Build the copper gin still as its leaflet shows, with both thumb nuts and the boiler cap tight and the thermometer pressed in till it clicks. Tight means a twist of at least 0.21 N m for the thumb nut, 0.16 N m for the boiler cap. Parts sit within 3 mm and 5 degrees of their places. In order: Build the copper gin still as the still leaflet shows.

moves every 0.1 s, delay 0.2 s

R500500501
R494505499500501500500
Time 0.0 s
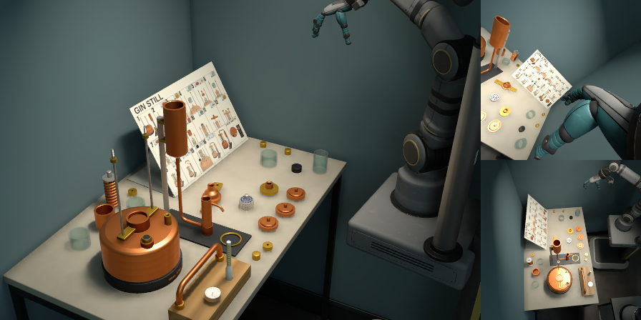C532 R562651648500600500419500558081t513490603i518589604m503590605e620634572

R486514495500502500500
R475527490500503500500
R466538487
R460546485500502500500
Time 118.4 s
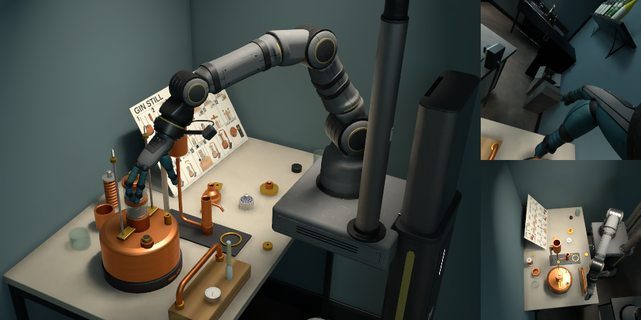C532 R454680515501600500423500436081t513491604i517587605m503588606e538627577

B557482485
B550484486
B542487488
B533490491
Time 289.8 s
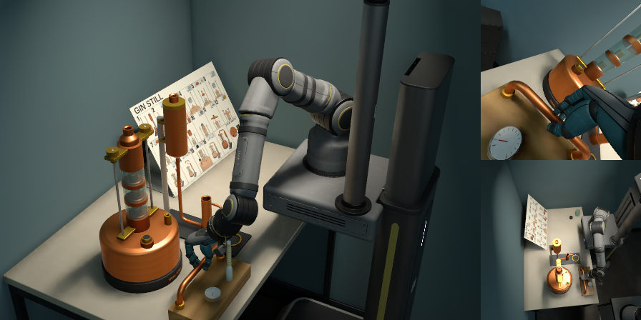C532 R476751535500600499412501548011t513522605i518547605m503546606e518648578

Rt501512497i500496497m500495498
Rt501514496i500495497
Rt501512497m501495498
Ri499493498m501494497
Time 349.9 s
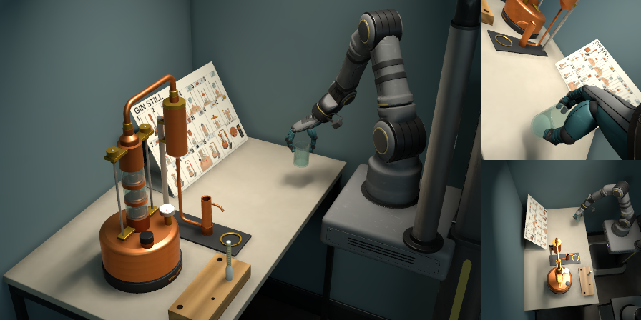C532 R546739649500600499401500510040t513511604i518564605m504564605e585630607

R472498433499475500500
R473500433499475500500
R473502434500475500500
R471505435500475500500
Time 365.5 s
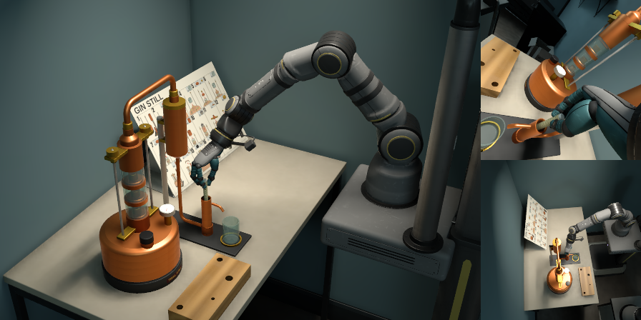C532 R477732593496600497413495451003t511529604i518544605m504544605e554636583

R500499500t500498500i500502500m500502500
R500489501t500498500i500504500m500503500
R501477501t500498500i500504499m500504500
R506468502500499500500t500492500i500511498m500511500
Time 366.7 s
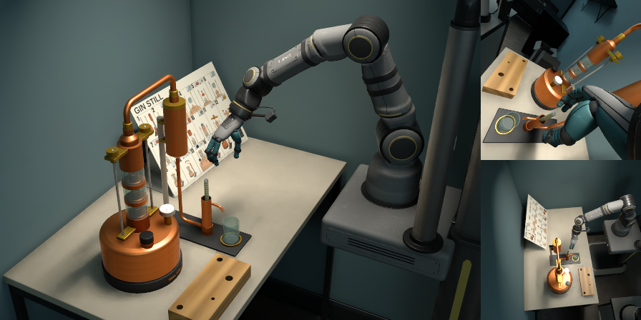C532 R494712596499600500414499449050t512507605i518569605m503570605e573625579

R532492509499497499500
R519496505
R511498504
R506499502500499499500
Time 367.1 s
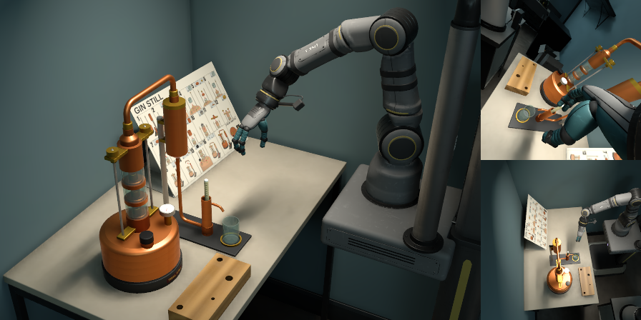C532 R509708600500600499415499447051t512507605i518571605m503571605e586621579

hold
hold
hold
hold
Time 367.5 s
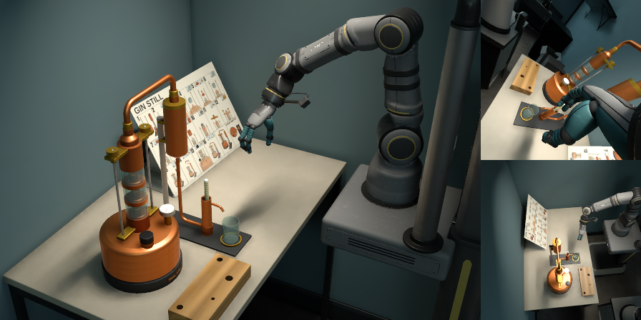C532 R513707601501600499416500445051t512508605i518571605m503571605e588621579

hold
hold
hold
hold
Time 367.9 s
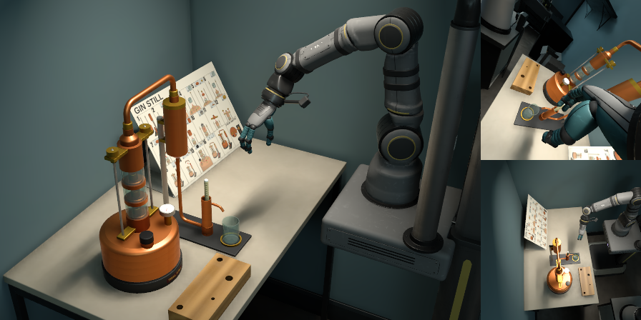C532 R513707601501600499416500445051t512508605i518571605m503571605e588621579

hold
hold
hold
hold
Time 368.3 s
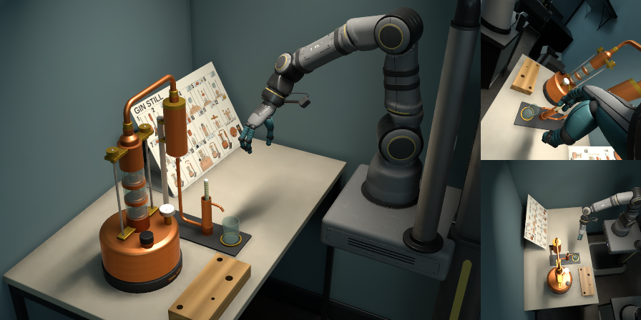C532 R513707601501600499416500445051t512508605i518571605m503571605e588621579

done
